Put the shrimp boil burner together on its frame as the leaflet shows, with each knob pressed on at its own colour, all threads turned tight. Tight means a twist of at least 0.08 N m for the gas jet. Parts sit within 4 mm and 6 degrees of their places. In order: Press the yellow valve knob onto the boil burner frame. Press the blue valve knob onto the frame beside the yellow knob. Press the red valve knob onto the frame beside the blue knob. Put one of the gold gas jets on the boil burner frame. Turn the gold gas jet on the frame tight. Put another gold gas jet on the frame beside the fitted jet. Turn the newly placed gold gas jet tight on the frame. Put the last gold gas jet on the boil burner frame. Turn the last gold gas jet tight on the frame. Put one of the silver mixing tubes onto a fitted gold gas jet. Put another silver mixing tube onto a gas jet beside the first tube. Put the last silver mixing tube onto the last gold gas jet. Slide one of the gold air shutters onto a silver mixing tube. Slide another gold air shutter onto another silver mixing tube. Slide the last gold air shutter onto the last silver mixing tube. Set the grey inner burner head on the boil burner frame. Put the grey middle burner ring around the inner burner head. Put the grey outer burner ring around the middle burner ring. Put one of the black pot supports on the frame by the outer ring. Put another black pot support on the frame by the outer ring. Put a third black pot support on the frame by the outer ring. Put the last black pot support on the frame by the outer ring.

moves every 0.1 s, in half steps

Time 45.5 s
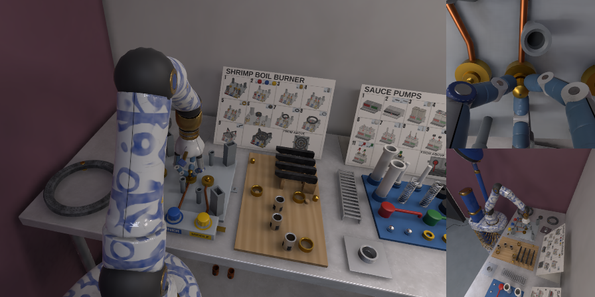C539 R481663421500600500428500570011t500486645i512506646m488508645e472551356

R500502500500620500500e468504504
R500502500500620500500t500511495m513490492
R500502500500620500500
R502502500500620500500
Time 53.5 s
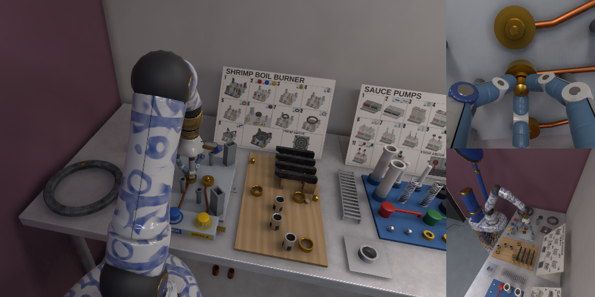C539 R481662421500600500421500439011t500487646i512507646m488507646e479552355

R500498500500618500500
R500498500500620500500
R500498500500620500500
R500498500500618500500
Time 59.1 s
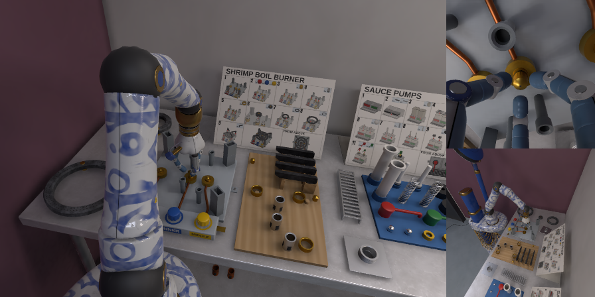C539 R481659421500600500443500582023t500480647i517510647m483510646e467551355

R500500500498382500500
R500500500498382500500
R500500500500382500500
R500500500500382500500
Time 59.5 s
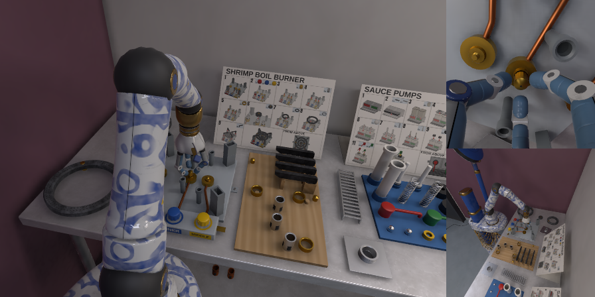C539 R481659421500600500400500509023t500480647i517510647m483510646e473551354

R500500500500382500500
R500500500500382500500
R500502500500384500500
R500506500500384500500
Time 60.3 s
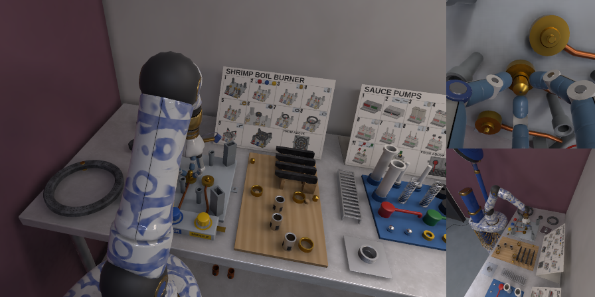C539 R481662421500600500485500401023t500480647i517510647m483510646e482552355

hold
hold
R500498500500500500500
Rt500503500i497499500m502499500
R500500500t500505500i495497500m504498500
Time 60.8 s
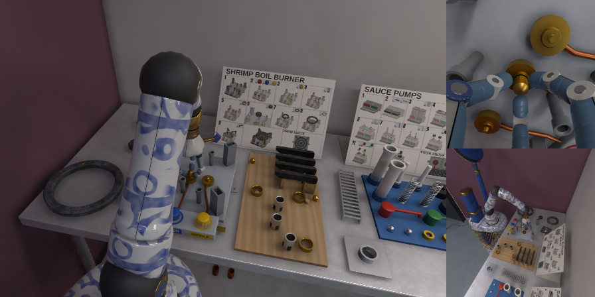C539 R481662421500600500485500401021t500482647i516509647m484509647e482552355

Rt500505500m504498500
Rt500505500i496497500m504498500
Rt500502499i497498498m503499499
Rt500505497i492496496m507496496
Rt500509495i489493493m510494494
Ri489493493m510494494
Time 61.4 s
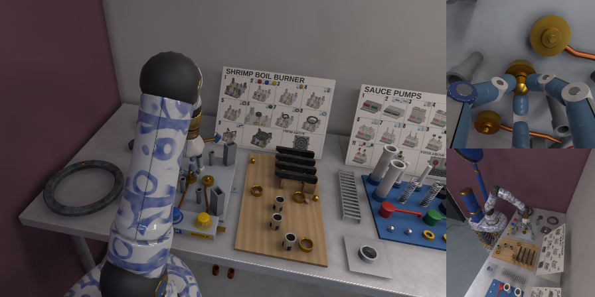C539 R481662421500600500485500401012t500486646i512507646m488507646e482552355

R500498500500506500500i489494494
R500498500500534500500
R500498500500568500500
R500498500500594500500i489494494
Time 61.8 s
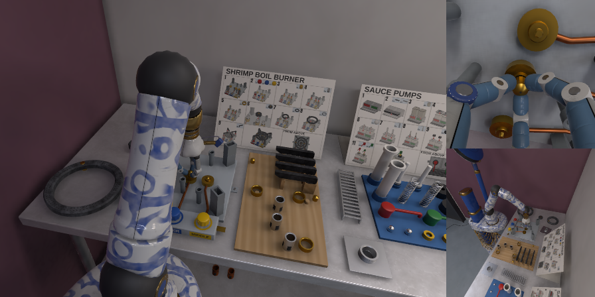C539 R481662421500600500453500412012t500486646i512507646m488507646e481552355

R500498500500612500500t500510495i487493493m511493493
R500498500500618500500t500511494i486492491m513492492
R500498500500618500500t500512494i485491491m513491492
R500498500500618500500
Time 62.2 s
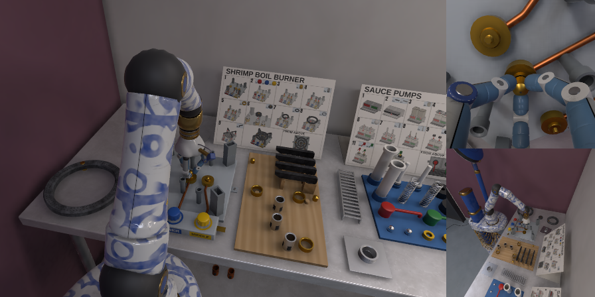C539 R481662421500600500402500479011t500486646i512507646m488507646e476551355

R500498500500618500500
R500498500500618500500
R500498500500620500500
R500498500500620500500e468502502
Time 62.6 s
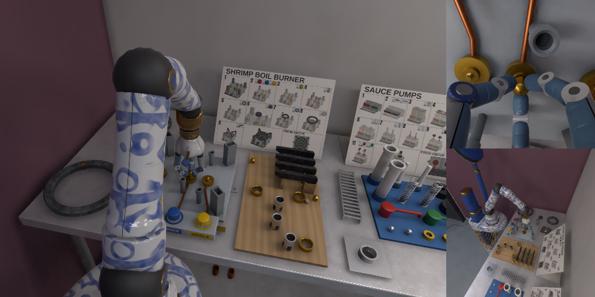C539 R481662421499600500421500562011t500486646i512507646m488507646e472551356

R500498500500618500500
R500498500500618498500
R500498500500618500500
R500498500500620500500
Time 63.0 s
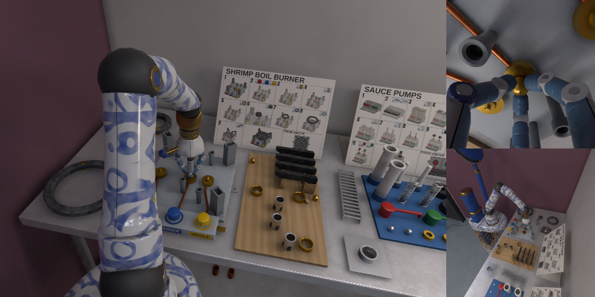C539 R481662421499600500498500600011t500486646i512506646m488507646e466552357

R500498500500618500500
R500498500500618500500
R500498500502618500500
R500498500500618498500
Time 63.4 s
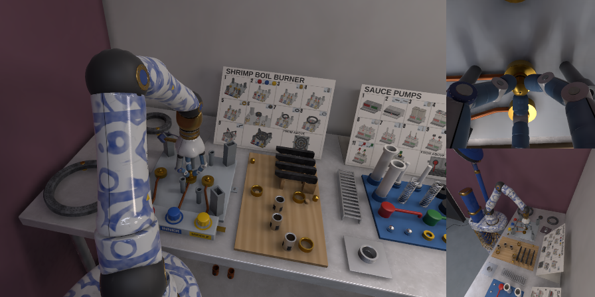C539 R481662421500600500575500566011t500486646i512506646m488507646e460553357

R500498500500618500500e462508506
R500498500500618500500
R500498500500618500500
R500498500500618498500
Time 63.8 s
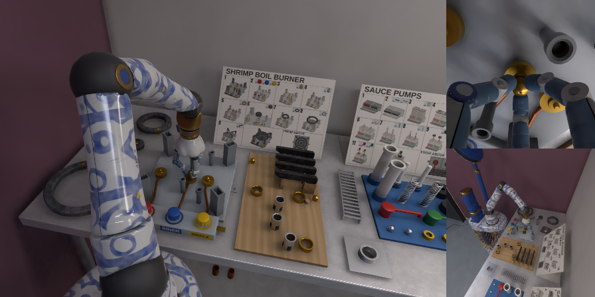C539 R481662421499600500599500484011t500486646i512507646m488507646e453555359

R500498498500618498500
R500498500502618500500
R500498500502618500500
R500498500500618500500
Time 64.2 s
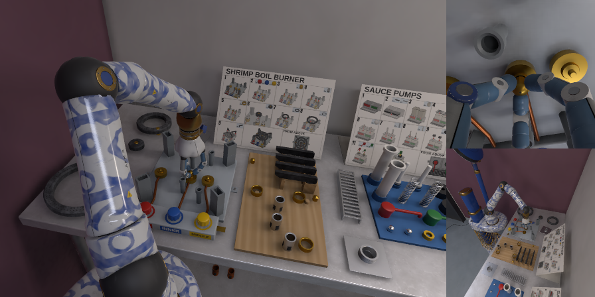C539 R481662421500600500560500420011t500486646i512507646m488507646e446558360

R500498500500618500500e457526511
R500498500500618500500
R500498500500610500500
R500498500500570500500
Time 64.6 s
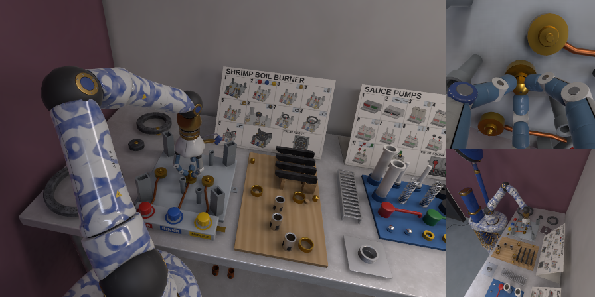C539 R481663421500600500472500404011t500486646i512507646m488507646e437564362

hold
R500498500498504500500t500510495i487494493m510492494
Rt500508496i490495494m508493495
hold
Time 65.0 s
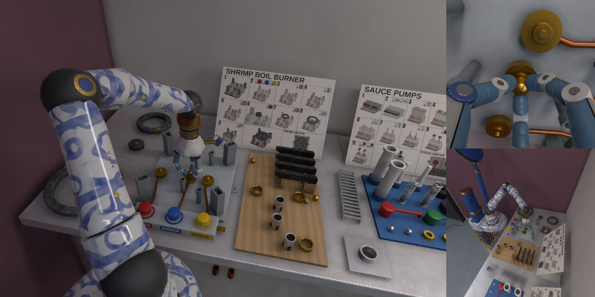C539 R481663421500600500467500405012t500486646i512507646m488507646e436565363

Rt500506497i492496496m506495496
R500498500500494500500t500502499i497498499m502498499
R500496500500486500500t500499500i501500500m500501500
R500494500500460500500t500499500i501500500m499501500
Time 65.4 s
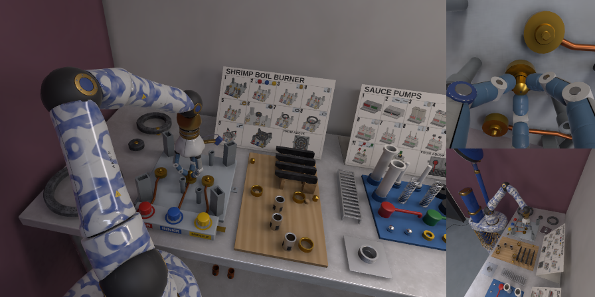C539 R481662421500600500476499403015t500485646i514508647m487508646e437564363

R500490500500430500500t500498500i501501500m499501500
R500488500500406500500t500498500i501501500m498501500
R500488500500390500500t500497500i502501500m498501500
R500492500500384500500i503501500m498501500
